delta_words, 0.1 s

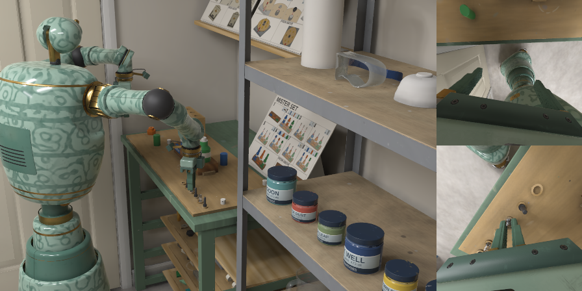R -96 833 1837, -1 100 2, 25 -2 97, 11. L -362 642 2140, 0 100 0, 14 0 -99, 110. Base. Camera 873, 0 35 94, 100 0 0

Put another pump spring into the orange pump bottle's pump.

R up 8 close 4
